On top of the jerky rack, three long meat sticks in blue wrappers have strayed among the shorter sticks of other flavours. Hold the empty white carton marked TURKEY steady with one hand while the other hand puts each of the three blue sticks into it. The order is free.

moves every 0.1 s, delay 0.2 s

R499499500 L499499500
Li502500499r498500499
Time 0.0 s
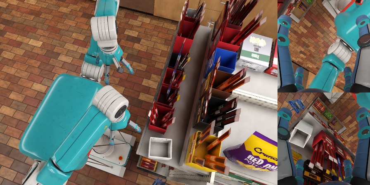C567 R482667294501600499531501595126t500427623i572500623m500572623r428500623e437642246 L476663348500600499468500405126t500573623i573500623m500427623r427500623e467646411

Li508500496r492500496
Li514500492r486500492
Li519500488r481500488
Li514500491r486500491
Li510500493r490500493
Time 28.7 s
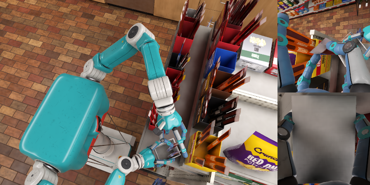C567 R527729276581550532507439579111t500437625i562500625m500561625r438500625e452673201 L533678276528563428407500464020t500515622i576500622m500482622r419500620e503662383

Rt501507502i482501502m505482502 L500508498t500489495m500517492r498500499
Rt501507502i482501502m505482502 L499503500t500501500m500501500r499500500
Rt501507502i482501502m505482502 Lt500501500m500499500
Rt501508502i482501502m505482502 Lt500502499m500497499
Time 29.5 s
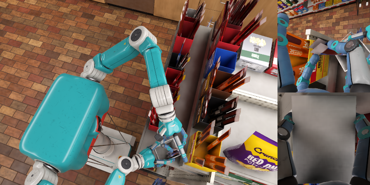C567 R527729276581550532507439579110t500437625i562500625m500561625r438500625e452673201 L534684273528564428407500464028t500520622i576500621m500479622r419500620e504663382

Rt501507502i482501502m505482502 Lt500503500i511500493r490500492
Rt501508502i482501502m505482502 Li509500494r493500494
Rt501508502m505482502 Li507500494r495500496
Rt501508501m505482502 Li505500496
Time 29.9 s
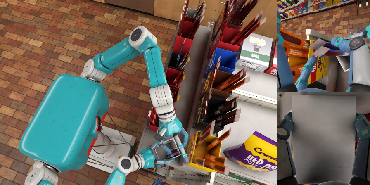C567 R527729276581550532507439579111t500437625i562500625m500561625r438500625e452673201 L534684274528564428407500464042t500528623i590500614m500472623r408500612e504663382

Rt501508501m505482502
Rt501508501m505482502 Li503500497
Rt501507502m505482502 Li502500498
Rt501507502m505482502 L497494505
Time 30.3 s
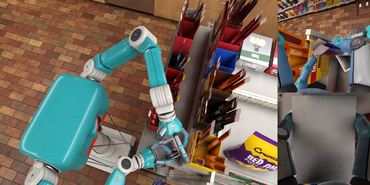C567 R527729276581550532507439579110t500437625i562500625m500561625r438500625e452673201 L534684274528564428407500464043t500528623i595500610m500472623r404500609e504663382

Rt501507502m505482502 L494486513i502500498
Rt501508502m505482502 L489478523500498500500e488490519
Rt501508501m505482502 L483472532500493500500
Rt501508501m505482502 L480474533500488500500
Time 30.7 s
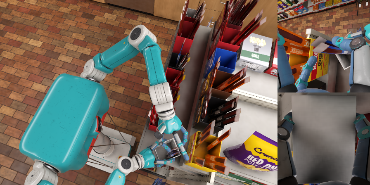C567 R527729276581550532507439579111t500437625i562500625m500561625r438500625e452673201 L533680277528564428407500464043t500528623i595500610m500472623r404500609e502661387

Rt501508501m505482502 L480482528500484500500
Rt501507502m505482502 L481489523500482501500
Rt501507502m505482502 L481491520500481501500
Rt501507502m505482502 L481492520500481500500
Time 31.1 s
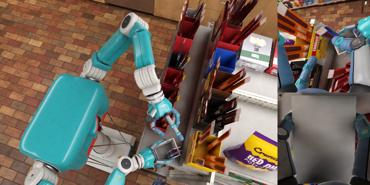C567 R527729276581550532507439579110t500437625i562500625m500561625r438500625e452673201 L525671291542563435416500446043t500528623i595500610m500472623r404500609e492654396

Rt501508502m505482502 L482493520501481500500
Rt501508501m505482502 L483493521501481500500
Rt501508501m505483502 L483493523500481500500
Rt501508501m505482502 L485493528500481500500t500498499i501500499m500503499e486493506
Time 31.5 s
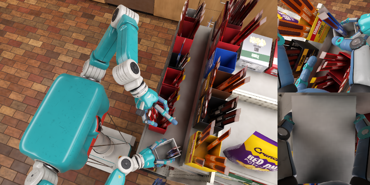C567 R527729276581550532507439579111t500437625i562500625m500561625r438500625e452673201 L518668300558564450435500424043t500528623i595500610m500472623r404500609e483648398

Rt501507502m505482502 L488494533501481500500t500494498i499500500m500508497r503500503e493498508
Rt501507502m505482502 L493496539501483500500t500498500i502500498m500502500r500500501e499505514
Rt501508502m505482502 L500498546501486500500t500497499i501500499m500505499r502500502e501512523
Rt501508501m505482502 L508501551502490500500t500503501i503500497m500496502r499500499
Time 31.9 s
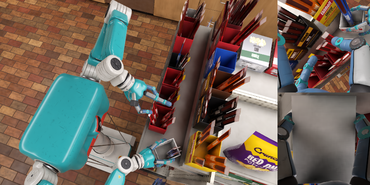C567 R526729276581550532507439579111t500437625i562500625m500561625r438500625e452673201 L512666313570564468459500409035t500525622i593500612m500476621r405500609e479647403

Rt501508501m505482502 L514503551502494500500i503500497
Rt501508501m505482502 L517504550502497500500
Rt501507502m505482502 L518504550502498500500r498500498
Rt501507502m505482502 L518504550
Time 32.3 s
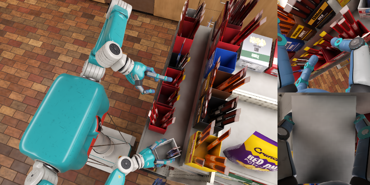C567 R526729276581550532507439579110t500437625i562500625m500561625r438500625e452673201 L517667335574564479471502404039t500527623i592500612m500474623r405500610e478657418

Rt501507502m505482502 L518504549501498499500e490528533
Rt501508502m505482502 L518505549502498499500e488527530
Rt501508502m505483502 L517504549502498500500
Rt501508501m505483502 L518504550502498500500
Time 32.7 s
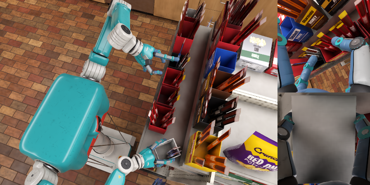C567 R527729276581550532507439579111t500437625i562500625m500561625r438500625e452673201 L525669358575564482474504404041t500527623i592500612m500473623r405500610e475669433

Rt501508501m506482502 L518504549501498499500
Rt501508501m506482502 L518504549501498499500
Rt501507502m506482502 L518504549502498500500
Rt501507502m506482502 L516504543
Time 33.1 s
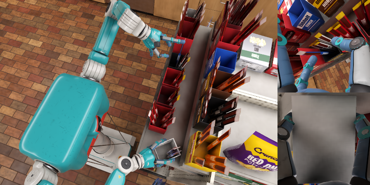C567 R527729276581550532507439579110t500437625i562500625m500561625r438500625e452673201 L534671380576563485476506403041t500527623i592500612m500473623r405500610e470682442

Rt501508502m506482502 L512503533501499499500
Rt501508502m506483502 L507501521
Rt501508501m506483502 L502499508500499500500
Rt501508501m506482502
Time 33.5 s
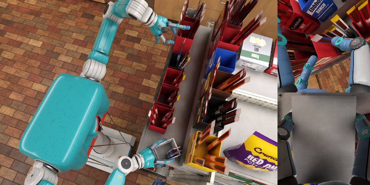C567 R526729276581550532507439579111t500437625i562500625m500561625r438500625e452673201 L540673397576563488478508403041t500527623i592500612m500473623r405500610e466688446

Rt501508501m506482502
Rt501507502i481500502m506482502
Rt501507502m506482502 L503502499
Rt501507502m506482502 L512508498
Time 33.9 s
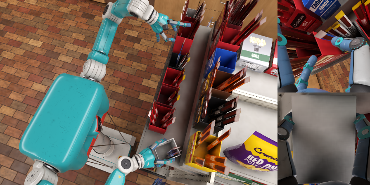C567 R527729276581550532507439579110t500437625i562500625m500561625r438500625e452673201 L541673398576564488478508403041t500527623i592500612m500473623r405500610e466688446

Rt501508502m506483502 L519513497501500500500
Rt501508501m506483502 L522516497
Rt501508501m506483502 L520515497
Rt501508501m506482502 L515512498500500499500
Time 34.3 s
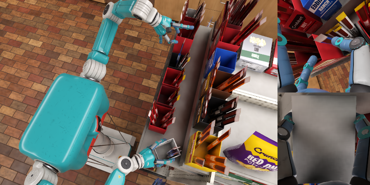C567 R527729276581550532507439579111t500437625i562500625m500561625r438500625e452673201 L547678397576564489478509403041t500527623i592500612m500473623r405500610e467688445

Rt501507502m506482502 L510507499
Rt501507502m506482502
Rt501507502m506482502 L500500500
Rt501508501m506483502
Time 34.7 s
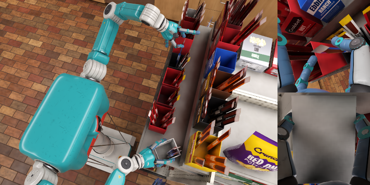C567 R526729276581550532507439579111t500437625i562500625m500561625r438500625e452673201 L553683396577563489478509403041t500527623i592500612m500473623r405500610e468688445

Rt501508501m506483502 Lt500496500i504500496m500505500
Rt501508501m506482502
Rt501507502m506482502 L499498500t500496500m500505500
Rt501507502m506482502 Lt500496501m500506500
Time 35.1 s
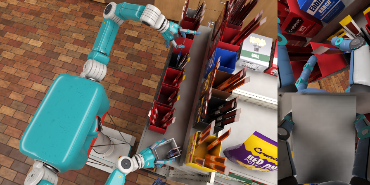C567 R527729276581550532507439579110t500437625i562500625m500561625r438500625e452673201 L553683396577563489478509403039t500526623i592500612m500474623r405500610e468688445

Rt501507502m506482502 Lt500496501m500506500
Rt501508502m506483502 Lt500495500m500506500
Rt501508501m506483502 Lt500494500m500506500
Rt502508501m506483502 Lt500498499m500503499
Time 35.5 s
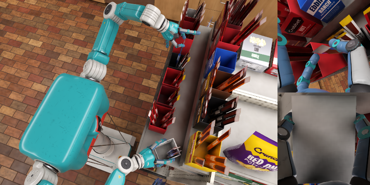C567 R527729276581550532507439579111t500437625i562500625m500561625r438500625e452673201 L553683396577563489478509403026t500520624i592500612m500481624r405500610e468688445

Rt501508501m506482502 Lt500490495i503500498m500515492r500500499
Rt501507502m506482502 Lt500483490i501500500m500526484r502500502
Rt501507502m506482502 Lt500477486i497500502m500531478r504500504
Rt501507502m506482502 Lt500478487i494500505m500530479r505500504
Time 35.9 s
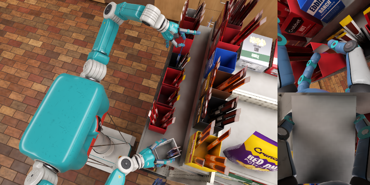C567 R527729276581550532507439579110t500437625i562500625m500561625r438500625e452673201 L553683396577563489478509403021t500518623i593500611m500484623r407500611e468688445

Rt502508501m506483502 Li495500504r505500504
Rt502508501m506483502 Li497500502r505500503
Rt502508501m506483502
Rt501507502m506482502 Li498500501r503500502
